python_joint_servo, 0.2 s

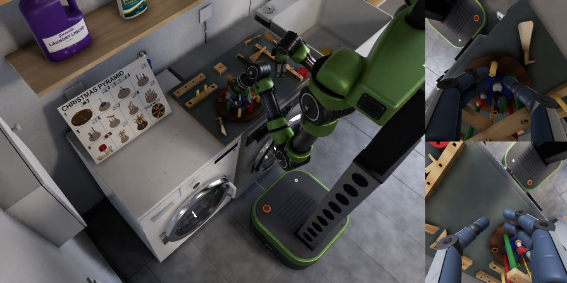R joints -24 4 121 -34 -104 -131, 459 -114 1002, -6 2 -100, -77 64 6, 21, tips 0 -19 145, 12 19 147, -12 19 147. L joints -19 -1 122 -31 -98 -131, 457 145 982, -3 -5 -100, 76 65 -6, 21, tips 0 19 145, 12 -19 147, -12 -19 147. Torso joints 699. Base. Camera -123 863 2198, 37 -36 -86, -68 -73 1
right.servo_j([-0.414, 0.064, 2.103, -0.590, -1.811, -2.292])
right.gripper.move(0.021)
right.move_thumb(0.000, -0.019, 0.145)
right.move_index(0.012, 0.019, 0.147)
right.move_middle(-0.012, 0.019, 0.147)
left.servo_j([-0.326, -0.010, 2.124, -0.538, -1.712, -2.293])
left.gripper.move(0.021)
left.move_thumb(0.000, 0.019, 0.145)
left.move_index(0.012, -0.019, 0.147)
left.move_middle(-0.012, -0.019, 0.147)
torso.move(0.699)
base.move(0.000, 0.000, 0.000)

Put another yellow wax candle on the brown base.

right.move_index(0.012, 0.019, 0.146)
right.move_middle(-0.012, 0.018, 0.147)
left.servo_j([-0.229, 0.008, 2.116, -0.488, -1.663, -2.411])
left.gripper.move(0.039)
left.move_thumb(0.000, 0.029, 0.146)
left.move_index(0.012, -0.028, 0.147)
left.move_middle(-0.012, -0.028, 0.147)
